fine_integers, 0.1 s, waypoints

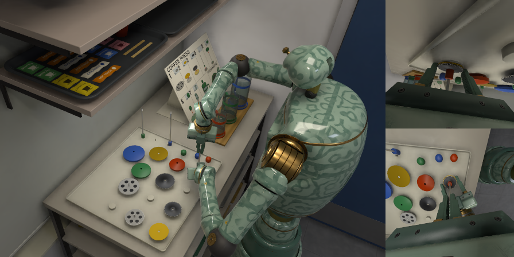R 381 72 158, 0 0 -100, -96 -30 0, 4. L 380 72 22, 38 -60 -71, 84 54 1, 58. Base. Camera 5 1010 1165, 30 -68 -66, -89 -46 6
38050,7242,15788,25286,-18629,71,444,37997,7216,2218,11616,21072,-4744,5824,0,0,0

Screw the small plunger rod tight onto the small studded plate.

38153,7327,15604,19914,-24269,64,0,38024,7228,2210,11617,21062,-4707,5551,17,0,-2
